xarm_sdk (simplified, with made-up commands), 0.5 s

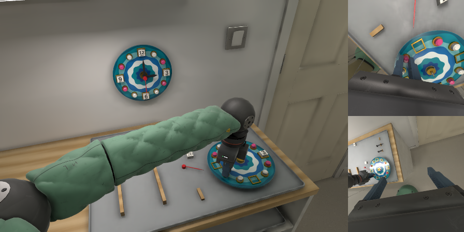R 596 -506 351, 36 10 -93, -17 -97 -17, 110. L 679 -114 50, 1 1 -100, 56 -83 0, 14. Camera 329 244 583, 73 -38 -57, -47 -88 -2
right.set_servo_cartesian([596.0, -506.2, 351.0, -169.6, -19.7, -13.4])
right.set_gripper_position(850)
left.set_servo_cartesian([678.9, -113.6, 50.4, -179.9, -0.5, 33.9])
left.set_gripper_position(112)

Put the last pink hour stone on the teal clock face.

right.set_servo_cartesian([595.9, -506.2, 351.0, -169.5, -19.7, -13.4])
left.set_servo_cartesian([678.5, -113.1, 46.3, -179.9, -0.5, 33.9])
left.set_gripper_position(228)
